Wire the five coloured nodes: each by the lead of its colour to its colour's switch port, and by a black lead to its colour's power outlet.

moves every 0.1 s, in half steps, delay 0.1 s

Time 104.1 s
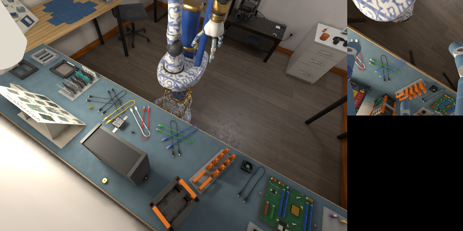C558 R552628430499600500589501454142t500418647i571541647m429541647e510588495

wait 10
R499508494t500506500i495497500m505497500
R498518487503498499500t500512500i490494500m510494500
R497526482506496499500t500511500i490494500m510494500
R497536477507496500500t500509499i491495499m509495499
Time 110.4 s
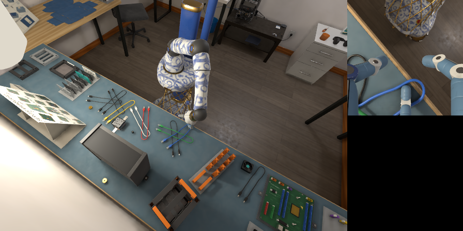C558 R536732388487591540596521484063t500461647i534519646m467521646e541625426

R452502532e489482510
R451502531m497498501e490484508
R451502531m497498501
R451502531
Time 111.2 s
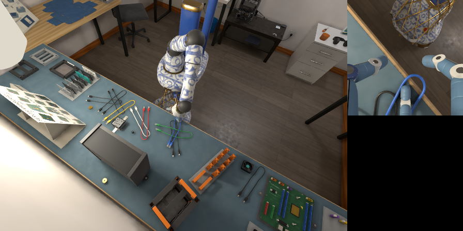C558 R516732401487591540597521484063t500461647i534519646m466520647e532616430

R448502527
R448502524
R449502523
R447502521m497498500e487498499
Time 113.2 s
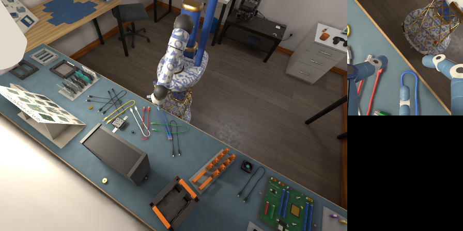C558 R486718413487590541596521484063t500461647i534519646m466519646e519605440

R500500500
hold
R500500500t500503500i498499500m502499500
R496492491497498501500t500505500i496498500m504498500
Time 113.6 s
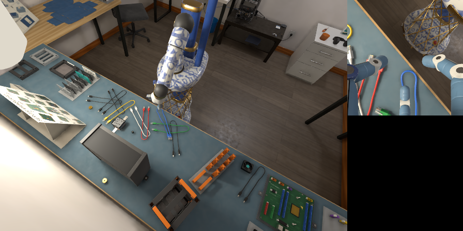C558 R486717413487590541596521484063t500461647i534519646m466520646e519605440

R490488478496494500500t500505500i496498500e503500499
R476488462493490496500t500505500i496498500m504498500e494504494
R462492446490484494500t500505500i496498500m504498500e482510487
R447496430485480491500i496498500m504498500e470512484
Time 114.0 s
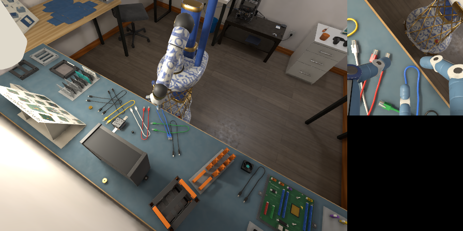C558 R483715407486592537597519489052t500467647i530517646m470517646e518606439

R439502420480476490500t500503499i496498499m503498499
R432506412477472488500t500510497i488493496m511493496
R427506408477470488500t500502500i498499500m501499500
R425508407478470486500t500497501i502501501
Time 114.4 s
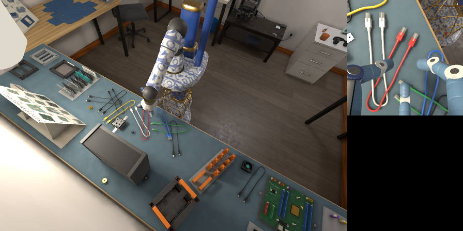C558 R470716390489597522599511505034t500475645i521512644m478513644e508610434

R428510411478472486500i505503502m496503502
R436512421480476487500
R445512433483478490500e449542480
R457516448485482491500e458540481
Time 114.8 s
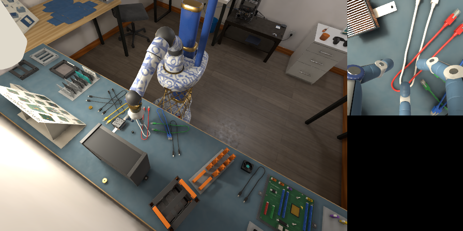C558 R456718372495600508597503523044t500470646i526515646m474515646e494620428

R467520459488486493500e463534484
R479520473491492495500
R488520485
R496512495
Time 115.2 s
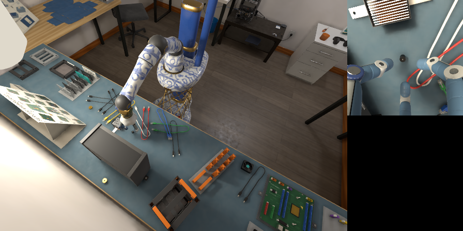C558 R450722364500600501595500531044t500470646i526515646m474515646e488626425

R498504499
hold
hold
R503508499497500501500t500505500i496498500m503498500
R504520500496500502500
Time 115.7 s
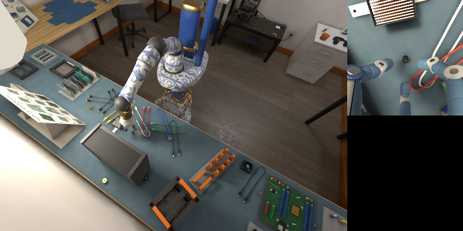C558 R449723364500600500595500531044t500470646i526515646m474515646e488626425

R504532500495500504500t500505500i496498500m504498500
R506540499492500505500t500504500i496498500m504498500
R504540500i497498500m504498500
R504536500t500502499i497498499m502498499
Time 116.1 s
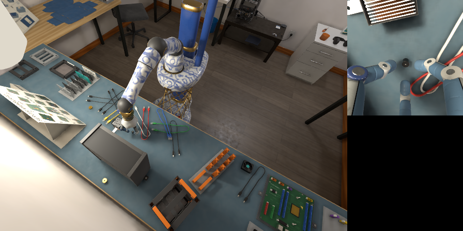C558 R450730363497600496595504531032t500477647i521512646m479513646e489627425

R502528501499500502500t500506498i493496497m506496497
R500520500t500501500i499499500m501499500
R500510500t500503499i497498499m504498499
Rt500497501i503502502m498501502
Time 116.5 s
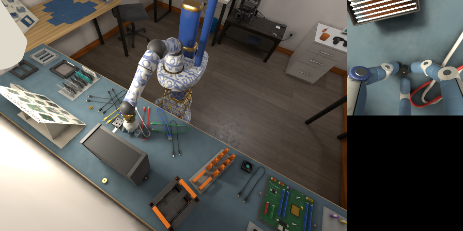C558 R450736363496600495595505531024t500480646i517510645m482510645e488629423

hold
Rt500500501i500500501m500500501
Rt500504501i498499501m503498501
Rm504498500
Rt500505500i497498501m504498500
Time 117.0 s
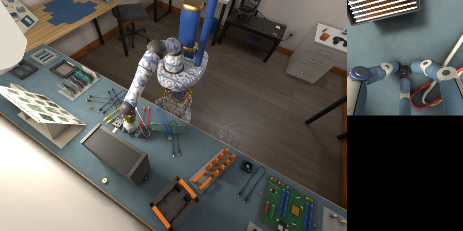C558 R450736363496600495595505531022t500481647i516509646m483509647e488629424

R500502500t500506500i496498500m505497500
Rt500505500i496497500
Rt500505500i495497500m505497500
Rt500500499i500499500m505497500
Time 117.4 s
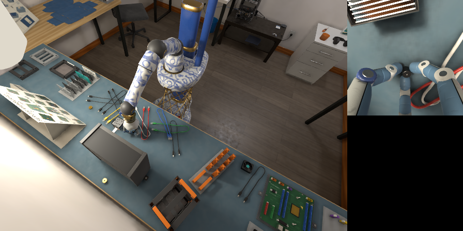C558 R450735363496600496595505531013t500487647i514508647m488507647e488629424

Rt500500499m505497499
Rt500505498i495497498m504498498
Rt500509497i490494496m506497496
Rt500511495i486492493m510495493
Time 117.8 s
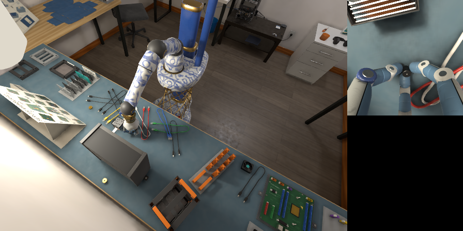C558 R451735363496600496595505531010t500488647i514508647m491505647e488629424

hold
Rt500509496
hold
hold
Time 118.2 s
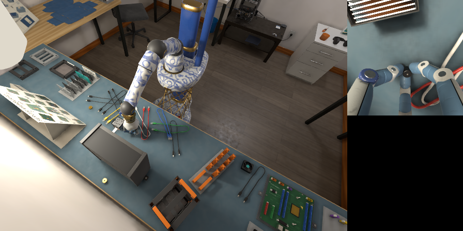C558 R450735363496600496595505531008t500489646i513508647m492505646e488629424

R497496493
R491490488
R486490480
R482492475
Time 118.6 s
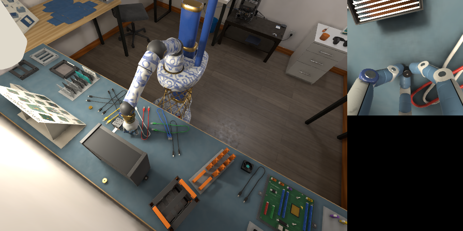C558 R449734362496600496595505531008t500489647i513508647m492505646e488630423

R481500474
R483506478
R487510483i488491493m509495495
R493510489t500507497i491493495m507496496
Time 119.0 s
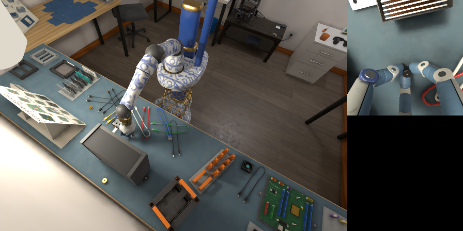C558 R446735357496600496595505531008t500489647i513508647m492505646e485636421

Rt500502499i497498499m502499499
Rt500499500i500501500m499500500
Rt500499500i501501500m499501500
Rt500499500i502501500m499501500
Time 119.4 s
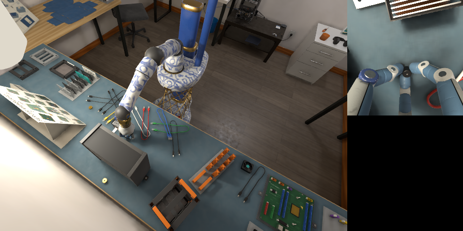C558 R445735356496600496595505531011t500488647i514509647m490505647e485637420

Rt500498499i503501500m498501499
R500502500t500498499i503502500
Ri504502501m499501500
hold
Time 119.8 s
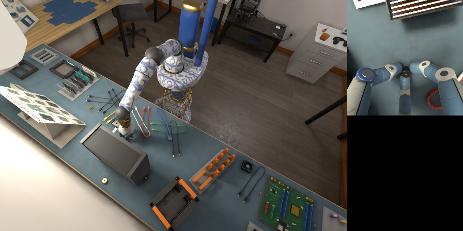C558 R445736356496600496595505531014t500485646i515509646m488506646e485637420

Ri504502502
Ri504503502
Ri505503502
hold
Rt500496500i508504502m496502500
Rt500494500i510505502m495503500
R500494500i510505502m495503500
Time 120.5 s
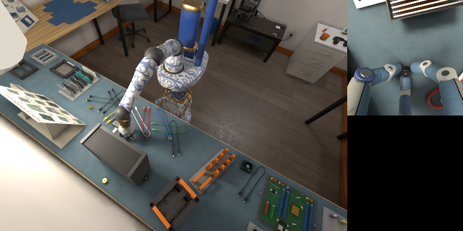C558 R445736356496600495595505531019t500483646i517510646m486508646e485637420

R501470503i509505502
R502446504i505502501
R504440505i496498499
R503450502i493496499e513476510
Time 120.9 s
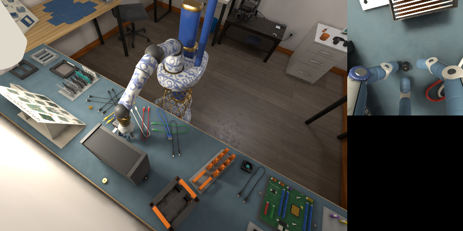C558 R445728356496600495595505531031t500479646i525515648m483510646e486632423

R502474501
hold
R500498500i498499500
hold
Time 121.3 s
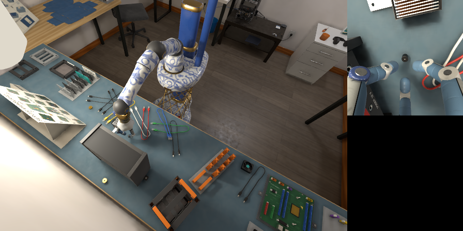C558 R446723356496600495595505531026t500479646i518511647m482510646e487630423

hold
hold
R506496501501506498500
R517490503504516498500
R532484505508530498500
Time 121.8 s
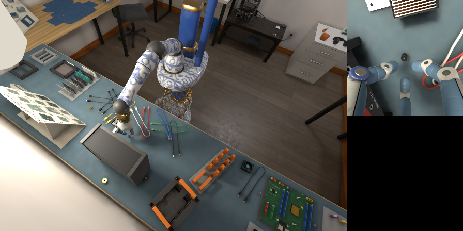C558 R447722357497600497596504526026t500479646i518511647m482510646e488630423

R544482506512542496500
R551484505514550492500
R553486505515556491500
R553486505513558489500
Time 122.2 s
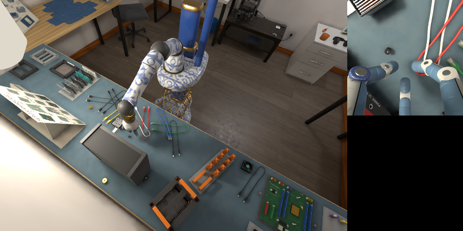C558 R457719358502600506600499491026t500479646i518511647m482510646e494630421

R553486502513556487500
R551488501511556486500
R551490501511558486500
R548490501509558485500e511500497
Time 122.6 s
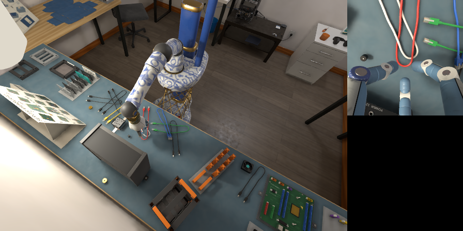C558 R469716358514598511587493451026t500479646i518511647m482510646e496630420

R549490500509558482500
R549492497504556482500
R547494496502558482500
R543496496502558482500
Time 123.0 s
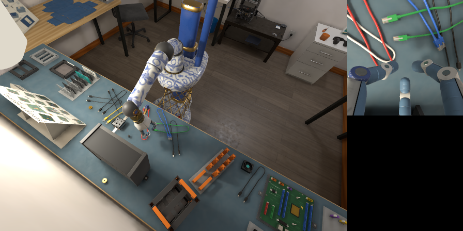C558 R480715358529595505558486420026t500479646i518511647m482510646e498628421

R544496494502558482500
R543498491499556483500
R541500490496556483500
R541502487494558482500
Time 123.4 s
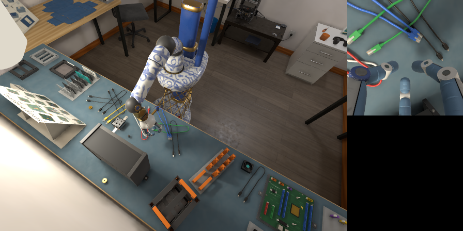C558 R489715355540591489518480404026t500479646i518511647m482510646e500622425

R542502486492558483500e521466522
R540504485491558485500
R538506484489558487500
R539508482488558488500
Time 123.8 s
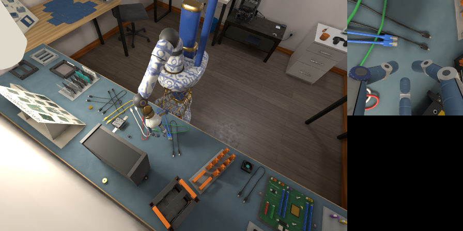C558 R498716351540585466474474407026t500479646i518511647m482510646e504615430

R538510481487556490500
R540514477486556492500
R539516475485558493500e519486511
R536518475484556495500e525496501
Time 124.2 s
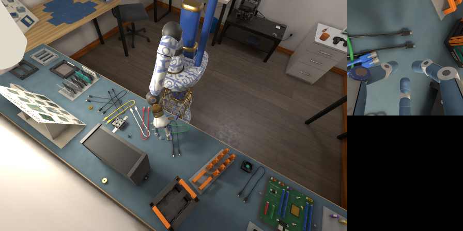C558 R506718345527578443437469428026t500479646i518511647m482510646e508611433

R533524476488552497500e551506489
R528528477489544498500e584520478
R525526475488536500500e599528476
R516520477490524501500e578530480
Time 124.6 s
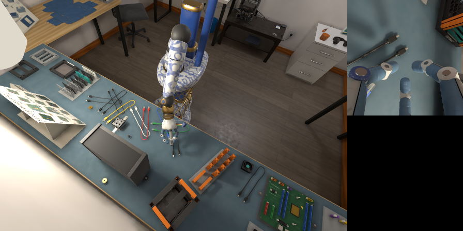C558 R511724340508572431417466455026t500479646i518511647m482510646e521614430

R507516481494512501500
R503510488496506502500
hold
hold
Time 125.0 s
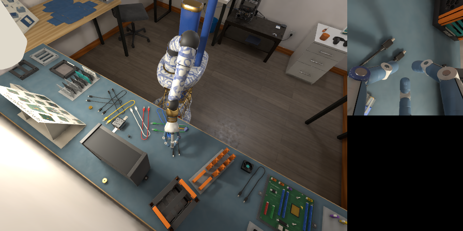C558 R512726337502570429415464462026t500479646i518511647m482510646e528618428

R500500500500498500500
hold
hold
R502506492500502500500
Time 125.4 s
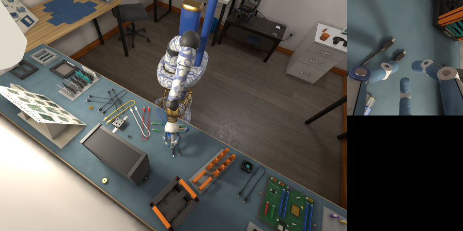C558 R512726337503570429415464461026t500479646i518511647m482510646e528618428

R506512483
R511520474500502500500
R512526470500504500500
R510530473
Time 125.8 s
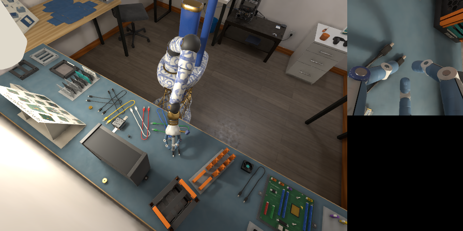C558 R514730332501571429414465463026t500479646i518511647m482510646e530622424

R506528478
R503524488498502499500
R501518494
Rt500499501
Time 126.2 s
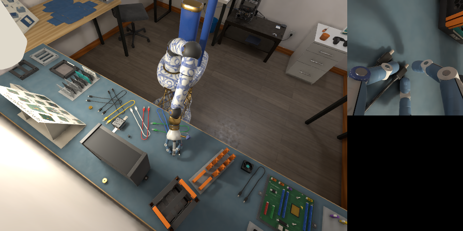C558 R515734329501570429413465464024t500481645i518511647m483511646e532627421

R498510499m499500501
Rt500497502
Rt500496502
Rt500495503m498499501
Rt500501502i495497500m503497501
Rt500502501m503497500
Rt500503501i495497500m504496500
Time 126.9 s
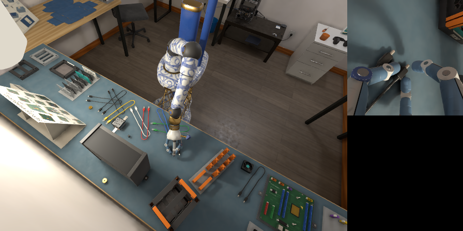C558 R515734329501570429413465464020t500484646i516509647m485510647e532628421

R497508498t500503501i496497500m504496500
Rt500501500i495497498m504496498
Rt500505497i490494494m509493494
Rt500510494i486492490m515490490
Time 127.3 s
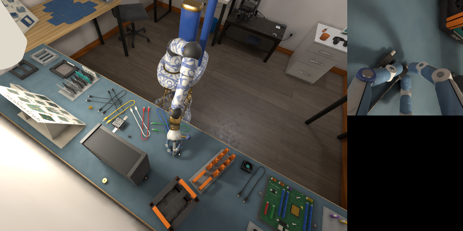C558 R515735329501570429413465464010t500487646i510506646m488508647e532628421

hold
Rt500510496i493496496m513489492
Rt500510495i494497497
Ri495497498m513489491
